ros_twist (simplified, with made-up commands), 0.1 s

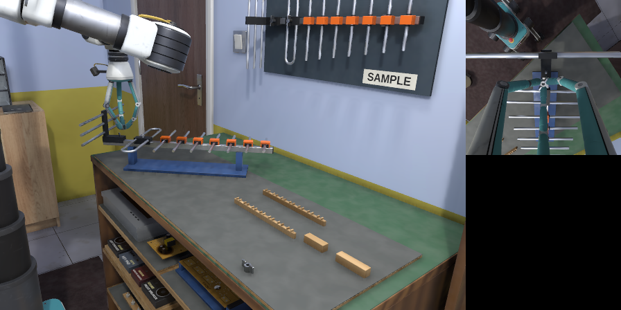R 400 41 149, 0 0 -100, 96 27 0, 9, tips 0 -12 199, 10 6 199, -8 5 199. Base. Camera -57 -1120 453, 58 75 -32, 79 -61 2

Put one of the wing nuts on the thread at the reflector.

twist: {linear: {x: 0.001, y: 0.009, z: 0.002}, angular: {x: 0.00, y: 0.00, z: 0.00}}
gripper: {position: 0.000}
thumb: {thumb_x: 0.000, thumb_y: 0.000, thumb_z: 0.000}
index: {index_x: 0.000, index_y: 0.000, index_z: 0.000}
middle: {middle_x: 0.000, middle_y: 0.000, middle_z: 0.000}
cmd_vel: {linear: {x: 0.000, y: 0.000}, angular: {z: 0.00}}
